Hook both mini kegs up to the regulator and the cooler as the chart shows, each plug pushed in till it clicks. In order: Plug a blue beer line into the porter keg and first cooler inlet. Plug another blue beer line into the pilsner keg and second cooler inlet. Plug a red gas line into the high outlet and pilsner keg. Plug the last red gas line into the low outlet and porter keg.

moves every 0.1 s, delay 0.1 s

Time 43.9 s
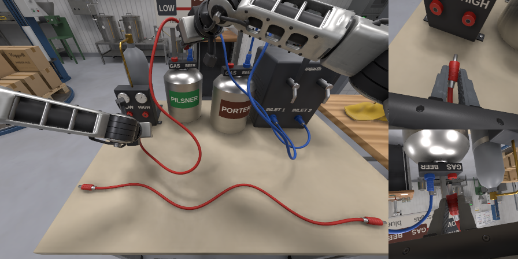C542 R488524388458544580413506451016e568517303 L446593351485570570599508513016e397519288 E501542

R482502549506507507500 L500504522501510501500e495512498
R484505543505505505500 L500505523501507501500e499509501
R488508534503504504500 L499505521500505501500
R493509525 L500503519500503500500
R498507514501501501500 L501501513
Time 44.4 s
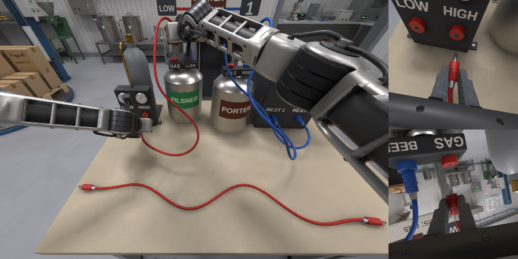C542 R479527408461535585409500459016e541521303 L446595363492569572599510501016e397523289 E501542

R501504506501501500500
L500500500
hold
hold
hold
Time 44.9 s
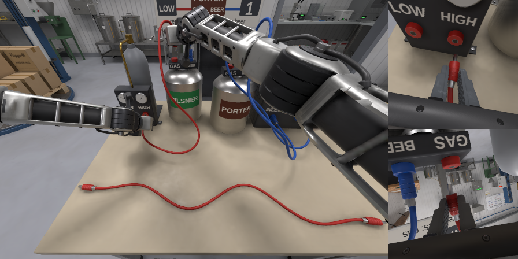C542 R479528410462534586409500459016e539521302 L446596365493569572599510501016e398523289 E501542

hold
R501500499
hold
hold
hold
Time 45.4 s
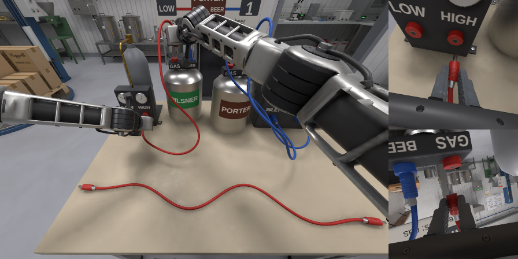C542 R479528409462534586409500459016e539521303 L446596364492569572599510501016e398523289 E501542

hold
hold
hold
hold
hold
R499502498 L499498502500501500500
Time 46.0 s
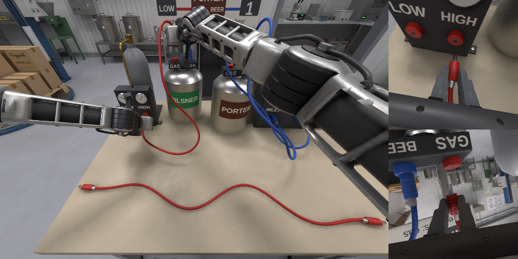C542 R479528409462534586409500459016e539521303 L446596365492569572599510501016e398523289 E501542

R497506496 L498495504
R496509495500500501500 L497493507499502500500
R496511494 L497492510
R497511496 L497495510500501500500
R499510499499500500500 L499498509
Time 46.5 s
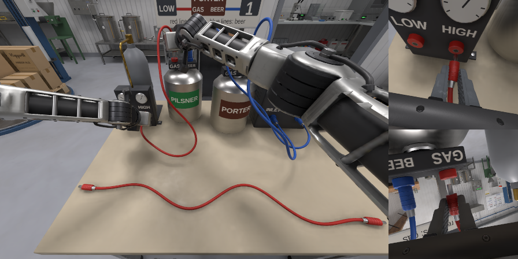C542 R478532407462534586409500459016e543524304 L444593369494569572599510498016e397521289 E501542

R500508500 L500499508
R500507501 L500499508
R501508501 L500500508
R501507500 L500500506
L500500504
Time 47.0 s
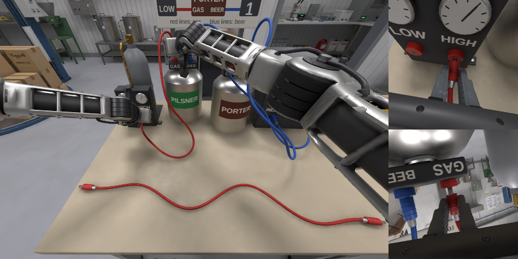C542 R477535407461533586409499459016e544525304 L444592372494570571599510498016e399521290 E501542

hold
hold
hold
R501509501498501499500 L500500507
R502514502497501499500 L500500510
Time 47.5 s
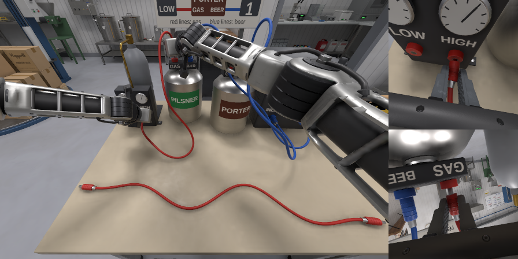C542 R477535407461533586409500459016e544525304 L444592372494570571599510498016e399521290 E501542

R502516503496501499500 L499500514502501500500
R502521504 L499500518
R503523505495501498500 L499500518503500501500
R503521505 L498500517
L498500518
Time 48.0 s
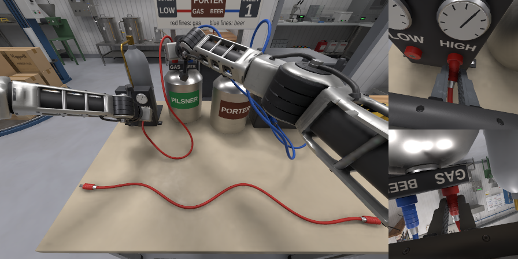C541 R477538409462534586409499459016e541527305 L444593375494570571599511498016e401522293 E501542

R503520505 L498500517
R502513503497501499500 L499500511502501500500
R501505501498500499500 L500500506
R501500500499500500500 L501500503501501499500
R501497499500500500500 L501500501
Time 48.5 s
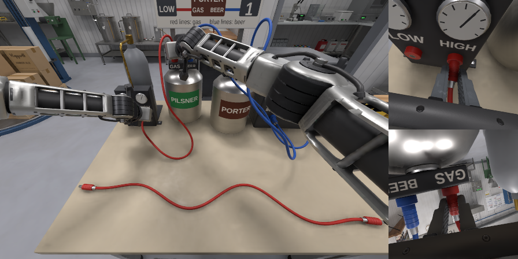C542 R477537407461534586409499459016e544526304 L444592373494570571599510498016e400521291 E501542

R501496499 L501500500
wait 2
L501500502501500500500
L500499504
L499499509502501501500
L499498515503501501500
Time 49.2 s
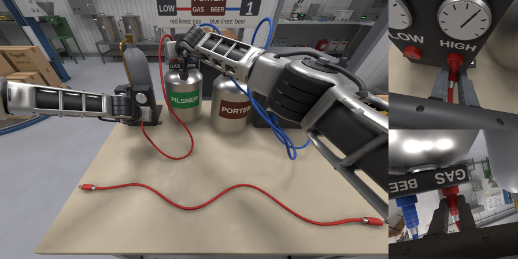C542 R478537407461534586409499459016e544526304 L444592373495570571600510498016e400521291 E501542

L498497517
L497497519504500500500
L497497520
L498497518
L499498512504501500500
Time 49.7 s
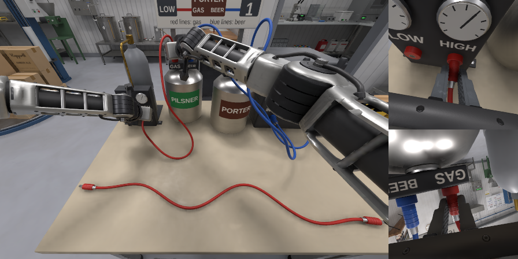C542 R478537408462533586409500459016e543527304 L444592374494571570599510498016e400521292 E501542

L500499505503501500500
L500500502502500500500e500500500
L501500500e502497501
Le500500500
R500496499 L501500500
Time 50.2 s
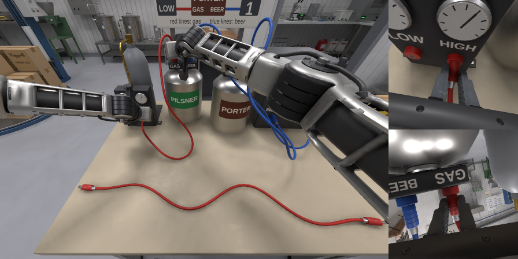C542 R477537407461534586409499459016e544526304 L444592373494570571599510498016e400521291 E501542

hold
hold
R500499499
hold
hold
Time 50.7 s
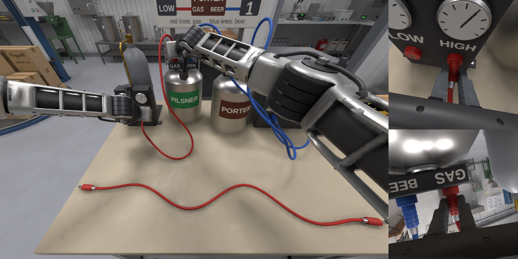C542 R477537407462534586409500459016e544526304 L444592373494570571599510498016e400521291 E501542

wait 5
R500500500500500500516 L500500499500501500516
hold
L500500500500500500500
hold
R501499498 L500499499
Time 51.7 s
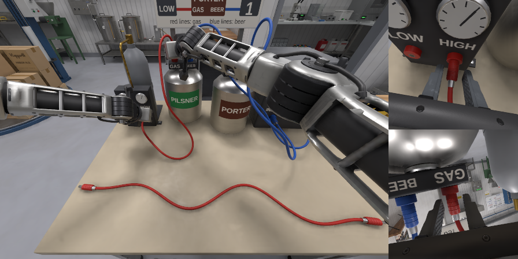C542 R477537407461534586409500459032e544526304 L444593373495570571599510498032e400521291 E501542

R504495491 L500493493
R509492482 L500486488
R515491470499498499500 L499481484500498500500
R519491460498497498500 L499479482500496499500
R523493453496496496500 L497480484499493498500
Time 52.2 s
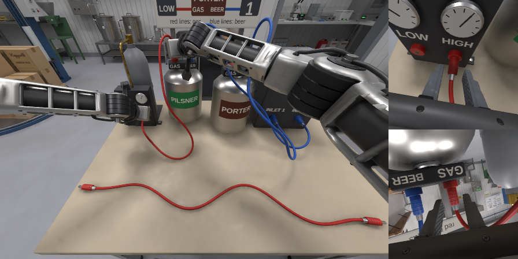C542 R482534397460535585409500458032e562524304 L444586367494570571600510500032e396517287 E501542

R525496448495494494500 L494482489499492498500
R527497446494493494500e550488485 L493484492499491499500
R528499446494493494500e546487482 L493487493499489499500
R530501447493492493500 L493489493500489498500
R531503448493491492500 L493492492499489498500
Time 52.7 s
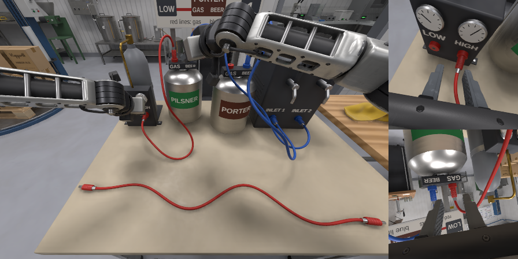C542 R497532368456546577415505448032e589519296 L441577362484571569598506517032e394513285 E501542

R533503449493491491500 L492493490499488497500
R535505450493491491500 L493496487499488497500
R538507452493491491500 L492500484499488498500
R541509455493491491500 L493502481499487498500
R544512459494491490500e535503460 L493504478498487497500
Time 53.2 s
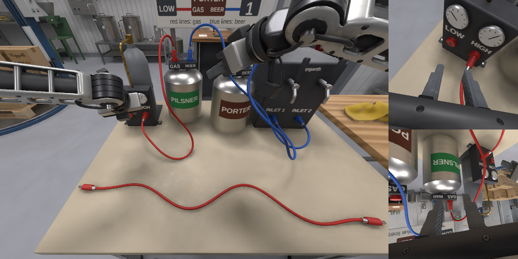C542 R515534343453560565425511435032e606518283 L437575355473573563593502537032e394512284 E501542

R546515461494491490500e532506457 L493506476498487497500
R548518464493491489500e528508456 L493506476498486498500
R549520468493491489500 L493507476498486498500
R550522471493491489500 L493506477498487497500e498500498
R551524473494491489500 L493506477498486497500e498499498
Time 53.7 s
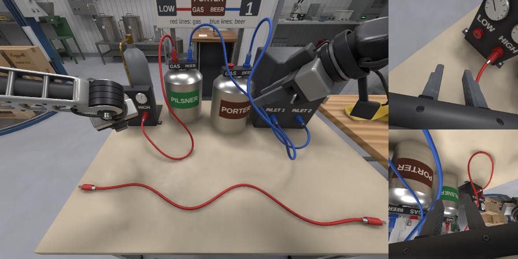C542 R540542323457575550439516423032e623522259 L433578342462576552581499559032e393513283 E501542

R551527474494491488500 L493505477498486497500e498500498
R551530476494492487500 L493506476498486497500
R549532478494492487500 L493507475498486497500
R549534479493492487500 L493508475498486497500
R549535479493493486500 L493507475498485497500
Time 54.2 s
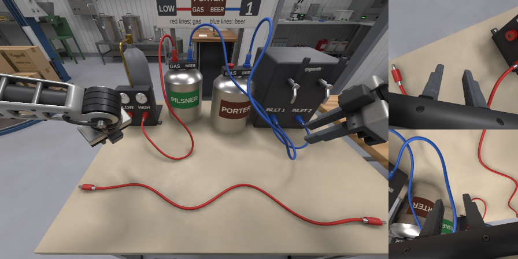C542 R571560308471590533458520411032e629529232 L429581328454581537560497580032e391514281 E501542

R548534478493493485500 L493507474498485497500
R548533474491492484500 L493508473498484498500
R548531471490493483500 L493508472498484498500
R548529469489493482500e498501480 L493508472498484497500
R547527467488493482500e498500482 L493509472497484497500
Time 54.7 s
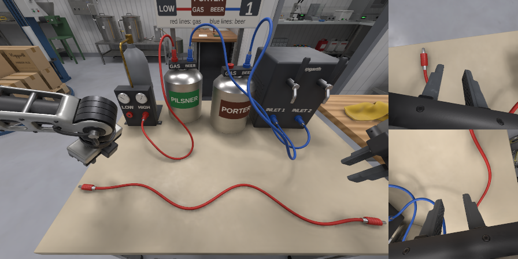C542 R598578293496599515477514404032e628530217 L425585312450584520533497594032e387518278 E501542

R543528469488493483500e498499485 L492513475497485498500
R537530473489494485500 L490517479498487498500
R525527483493496490500 L490519487499492499500
R512521493497498495500 L492518495500496500500
R504512498 L496511500
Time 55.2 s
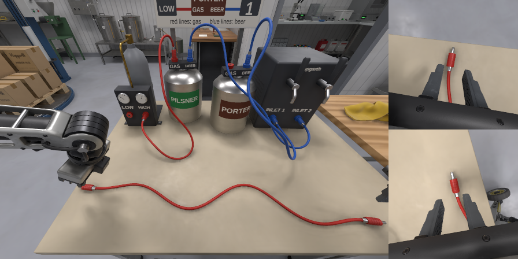C542 R617593280520598498489501401032e627529213 L420594302450586506511500599032e384522275 E501542

L499504501
R500500500
L500500500
hold
R500504500 L498504500
R501510500500501500497 L496509501500500500497
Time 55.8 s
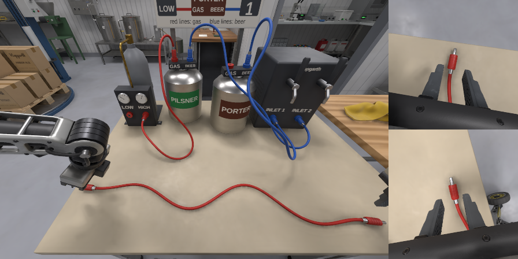C542 R618596280521598498489500401032e627529213 L420596302450586506510500599032e384523275 E501542

R503518500 L493516501
R504524499 L490522501e499506499
R503524499 L490523501500501499500
R503521500 L492519501
R503515500 L495513500
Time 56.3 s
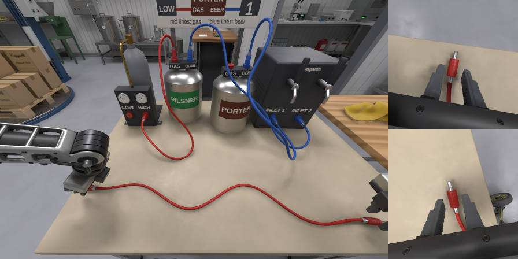C542 R619607279521598498489500401029e628529216 L415606302451587506511500599029e383527274 E501542

R501509500 L497508500
L499504501e499504499
R500501500 Le499503499
hold
hold
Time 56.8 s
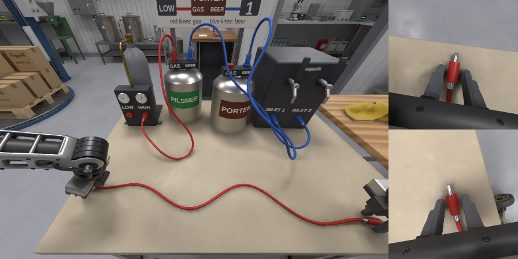C542 R620610279521598498489500401029e628529217 L414609303451587506511500599029e382528274 E501542

R500500500499500500471 L500500500500500500471
hold
hold
hold
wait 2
R498492500 L502492500
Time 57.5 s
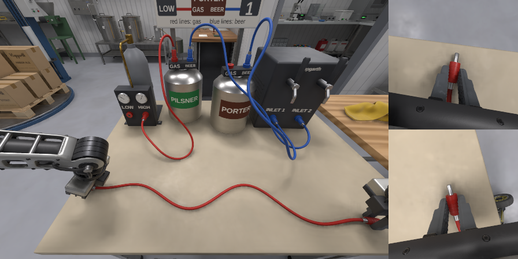C542 R620610279521598497489499401016e628529217 L414609303451587506511500599016e382528274 E501542

R494482502501500501500 L505484500
R486472508504502504500 L507478502499503501500
R478464516507505506500e500505495 L508475506499506501500
R470462525510508509500 L507481511499509500500
R465464531512510513500 L505489515500511500500
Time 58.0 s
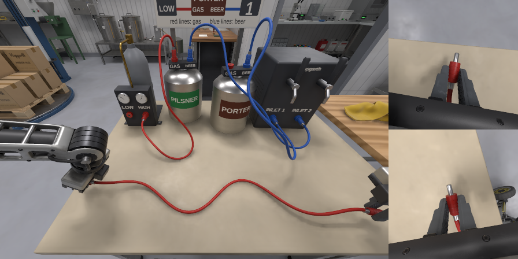C542 R614598283516599502485505401016e628529215 L417600304450586507516501599016e383525274 E501542

R463466533512511514500 L503494517500512501500
R462467534513512514500 L503496518499513501500
R461467533512512513500 L503498517499514501500
R460466530510512512500 L503499517500513501500
R460464527508513511500 L503498517500513500500
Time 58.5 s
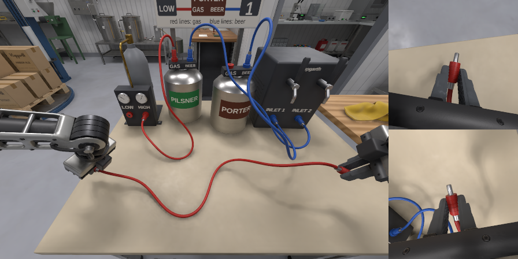C542 R591577302493596526459521411016e629530226 L419597314452586519541503591016e384523276 E501542

R460464525507514510500 L503498516499513500500
R459465522507514508500 L503498515500512501500
R458465520507514508500 L503498515500512501500
R456465518508515508500e492486540 L504498516499513500500
R455466516509516507500 L503498516499513500500
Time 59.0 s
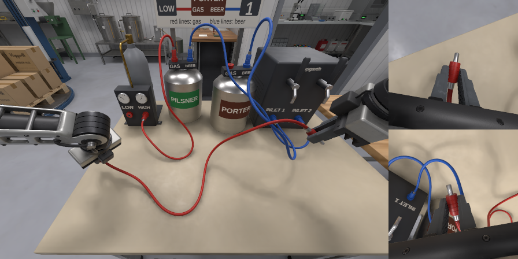C542 R571559314487591540436523427016e628528243 L421596322456585528559504580016e385522276 E501542

R455468515510516506500 L503498517500513501500
R454469515511516507500 L504499517500513501500
R453471517512517507500 L504499517499513500500
R453473518513518506500 L503498517499513500500
R453475522514518506500 L503498517500514501500
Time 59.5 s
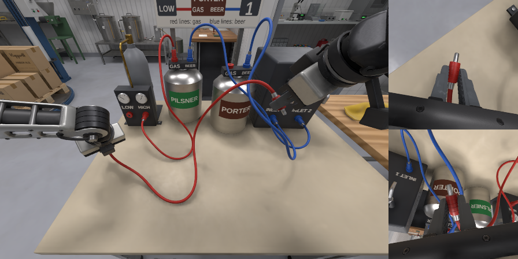C542 R542540324493578562413526458016e612514275 L423595332465586538579506561016e385521276 E501542

R454476526514517507500e449475541 L504498518500515501500
R459479532515518507500e448478534 L504499519499515501500
R466481538517518506500e450485528 L504498519499514500500
R478485545518517505500e458493521 L505498519499515500500
R490487550518517505500e468499515 L505498519500515501500
